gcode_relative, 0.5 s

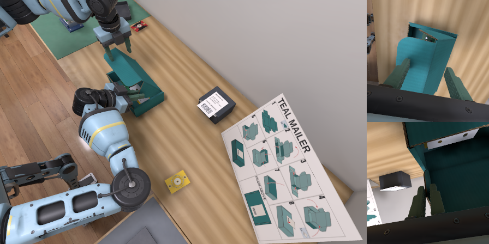R 576 -41 133, 85 2 -53, -1 100 2, 10. L 600 120 204, 0 0 -100, 100 1 0, 67. Base. Camera 428 -472 769, 30 33 -89, 80 -60 5

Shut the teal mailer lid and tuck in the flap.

T1 G91 G1 X-25.6 Y-18.5 Z19.3 A-0.4 B2.7 C0.3 S31.1
T2 G91 G1 X-5.7 Y0.5 Z-9.0 A0.0 B0.0 C0.0 S66.8
